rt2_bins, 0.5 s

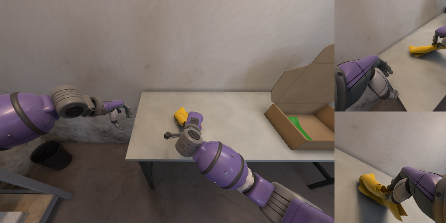R 504 -121 915, 43 -17 -89, 83 -32 46, 0, tips 15 36 125, 23 48 125, 6 48 125, -10 43 56. L 465 184 983, -5 -20 -98, -96 26 0, 50, tips 15 -14 124, 24 -79 125, 6 -79 125, -10 -40 66. Base. Head 0 46. Camera 133 0 1385, 70 0 -72, 0 -100 0

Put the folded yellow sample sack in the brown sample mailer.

0 84 128 92 123 114 186 255 128 128 128 128 128 128 128 128 128 128 128 128 128 128 128 128 128 128 123 128 128 128 128 128 128 128 128 128 128 128 128 128 128 128 128 128
